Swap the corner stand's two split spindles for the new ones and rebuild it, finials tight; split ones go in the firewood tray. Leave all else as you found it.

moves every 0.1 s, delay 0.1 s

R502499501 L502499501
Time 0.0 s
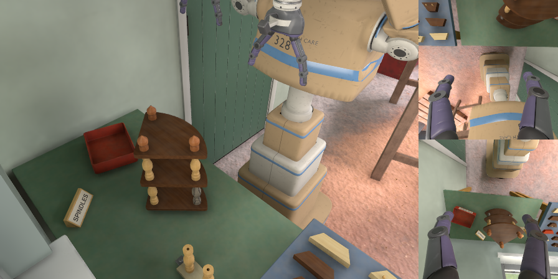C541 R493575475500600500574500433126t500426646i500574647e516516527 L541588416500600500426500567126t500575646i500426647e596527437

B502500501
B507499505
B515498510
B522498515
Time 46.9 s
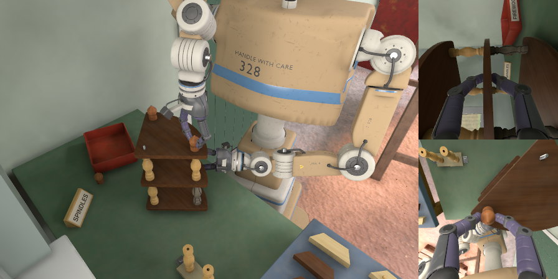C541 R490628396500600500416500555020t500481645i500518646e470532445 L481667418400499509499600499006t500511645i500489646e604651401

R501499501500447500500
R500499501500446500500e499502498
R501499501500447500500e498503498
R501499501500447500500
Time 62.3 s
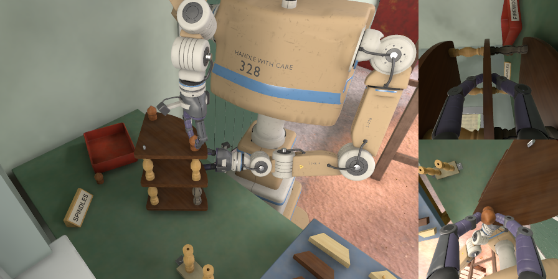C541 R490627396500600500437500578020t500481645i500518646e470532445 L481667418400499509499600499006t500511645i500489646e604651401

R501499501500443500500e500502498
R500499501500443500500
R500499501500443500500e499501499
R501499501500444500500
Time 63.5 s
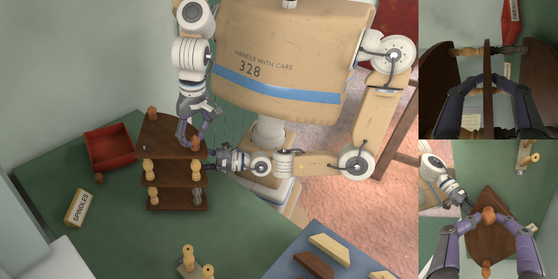C541 R490627396500600500428500430021t500481645i500518646e473530446 L481667418400499509499600500006t500511645i500489646e604651401

Rt500506498i500491497
Rt500499500i500501500
Rt500497500i500503500
Rt500495500i500504500
hold
Rt500498500i500503500
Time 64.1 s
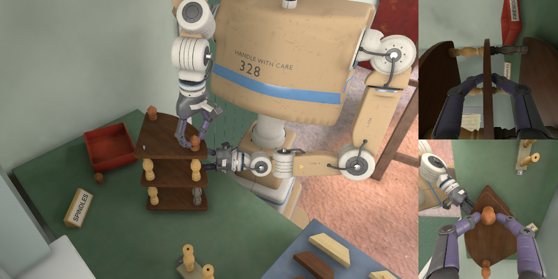C541 R490627396500600501428500430028t500477646i500522646e473530446 L481667418400499509499600500006t500511645i500489646e604651401

Rt500499500
R501498501499504500500i500502500
R501498501500523500500t500499500
R501499501500544500500
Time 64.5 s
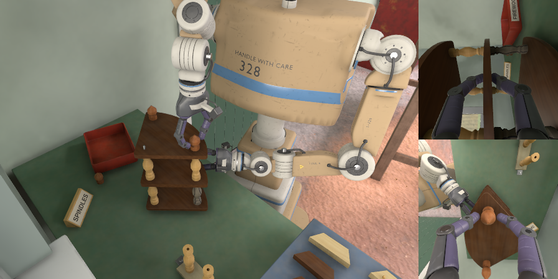C541 R490627396500600500424500435032t500475646i500524646e472530446 L481667418400499509499600499006t500511645i500489646e604651401

R501499501500555500500
R500499501500557500500
R500499501500556500500
R501499501500557500500
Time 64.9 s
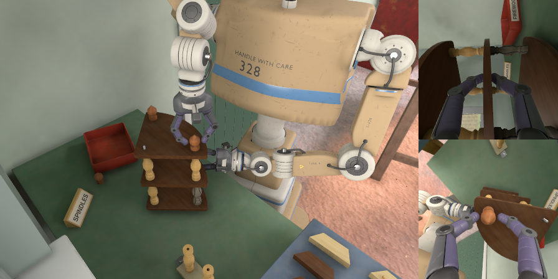C541 R490627396500600500400500508034t500475646i500525646e467534444 L481667418400499509499600500006t500511645i500489646e604651401

R501499502500558501500
R501499501501556501500
R501499501500556500500e495507495
R501499501500556500500
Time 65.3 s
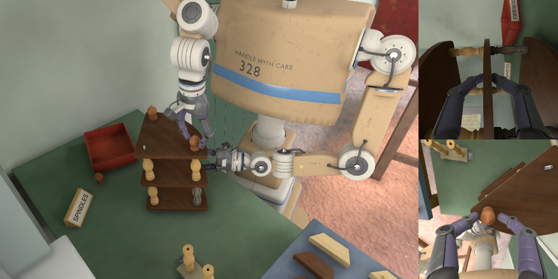C541 R490627396500600500439500580034t500475646i500525646e464537442 L481667418400499509499600499006t500511645i500489646e604650401

R501498501500557500500
R501499501500556500500
R501499501500557500500
R501499501501557500500
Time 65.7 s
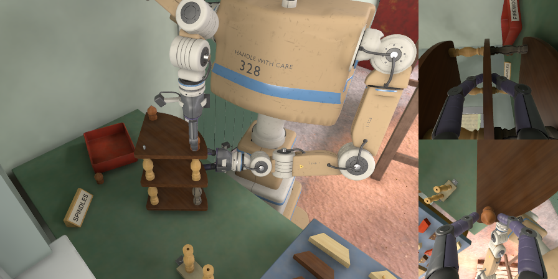C541 R490627396500600499519500598034t500475646i500525646e461541441 L481667418400499509499600500006t500511645i500489646e604650401

R501499501501556500500e500505496
R501499501500556501500e502500499
R501498502500556501500
R501498501500556500500e501501499
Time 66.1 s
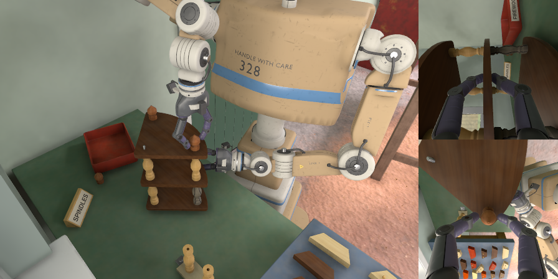C541 R490627396500600500585500552034t500475646i500525646e460543440 L481667418400499509499600499006t500511645i500489646e604650401

R501499501500557500500
R501499501500557500500e502499500
R501499501500557500500
R501499501500556500500e502498500
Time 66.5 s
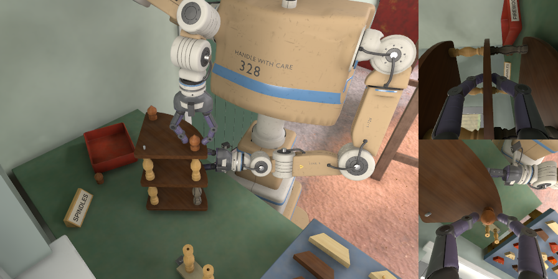C541 R490627396500600500596500471034t500475646i500525646e460543440 L481667418400499509499600500006t500511645i500489646e604651401

R501499501500556500500
R501498501500556500500e502499500
R500499501500558500500
R501499501500553500500e498504498
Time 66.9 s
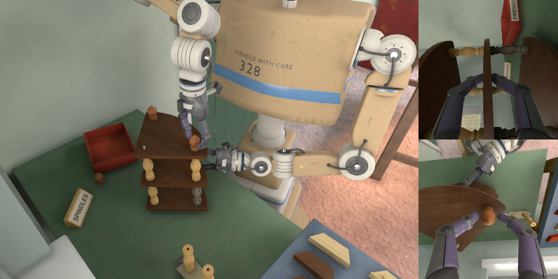C541 R490627396499600500532500405034t500475646i500525646e461543440 L481667418400499509499600500006t500511645i500489646e604651401

R501499501500532500500
R501499501500512500500
hold
hold
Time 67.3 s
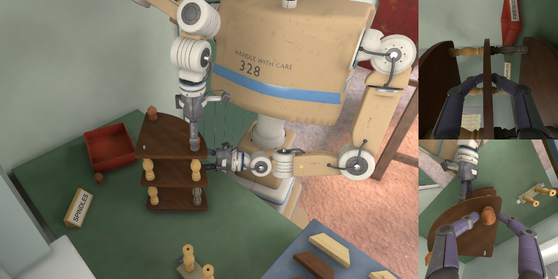C541 R491627396500600500503500400034t500475646i500525646e460544439 L481667418400499509499600499006t500511645i500489646e604650401

R501498502t500504500i500495500
hold
R500498501t500504500
R500498501500496500500t500504500i500495500
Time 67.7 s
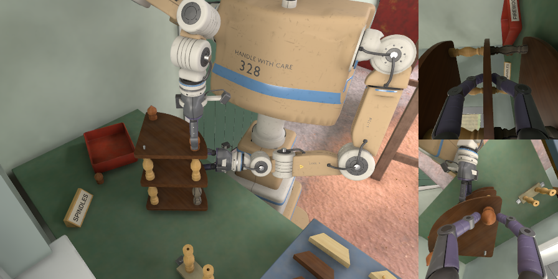C541 R490627396500600500504500400026t500478646i500521647e460544439 L481667418400499509499600499006t500511645i500489646e604650401

R501498501500477500500t500504500i500495500
R501499501500456500500t500503499i500494498
R501499501500445500500t500511496i500482493e506492504
R501499501500443500500t500520491i500470485
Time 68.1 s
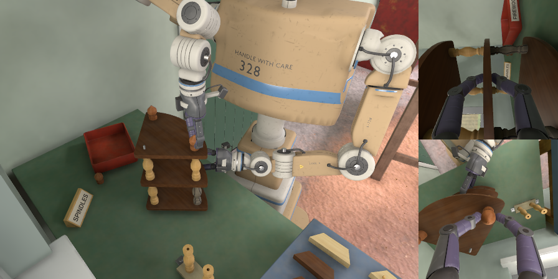C541 R490627396500600500554500416023t500480646i500519646e462541440 L481667418400499509499600500006t500511645i500489646e604651401

R501498501500443500500t500523490i500467483
R501498501499444500500i500467483e506491504
R501499501500443499500t500523490
R500499501500443500500
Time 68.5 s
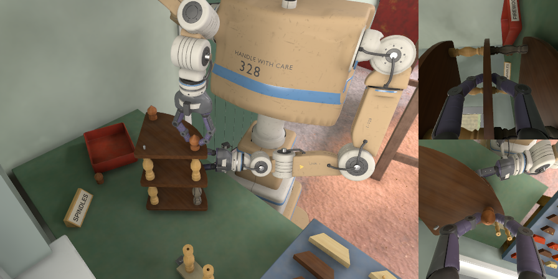C541 R491627396500600500600500494020t500481645i500518646e464538442 L481667418400499509499600499006t500511645i500489646e604651401

R501498501500442500500
R501498501500442500500e509491504
R501499501499444500500
R501499501499445500500
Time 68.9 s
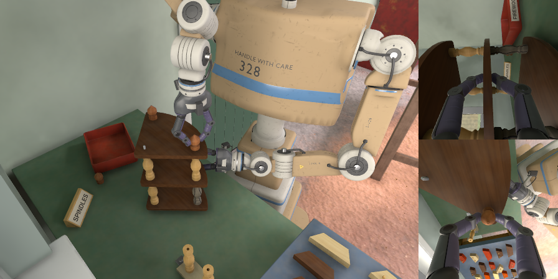C541 R491627396500600500577500564020t500481645i500518646e467534444 L481667418400499509499600499006t500511645i500489646e604651401

R501499501500444500500e510493503
R501498501500444500500
R501498501500443500500e504498501
R500498501500443500500e498502498
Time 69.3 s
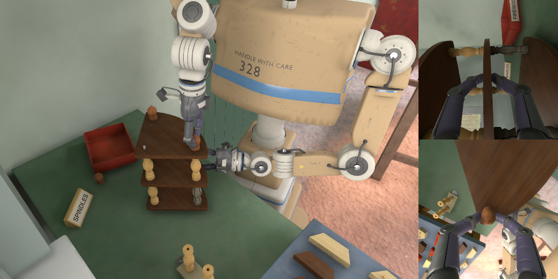C541 R491627396500600500505500600020t500481645i500518646e471532445 L481667418400499509499600499006t500511645i500489646e604651401

R500499501500443499500
R501499501500443500500e499501499
R501499501499444500500e498502498
R501499501499444500500
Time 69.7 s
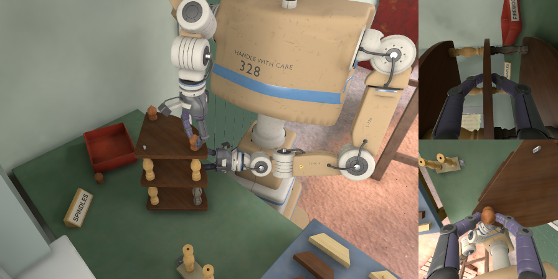C541 R491627396500600500429500571020t500481645i500518646e470532445 L481667418400499509499600499006t500511645i500489646e604650401

R500499501500443500500e501500499
R501498501500443500500
R501498501500444500500e499502499
R501499501500444500500
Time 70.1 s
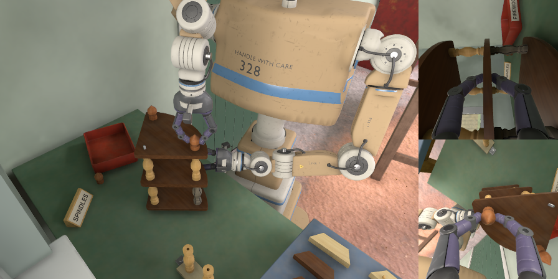C541 R491627396500600500400500495020t500481645i500518646e471531445 L481667418400499509499600500006t500511645i500489646e604650401

R500499501500443500500e499502499
R500498501500447500500
R500497501500467500500
R501496501500487500500
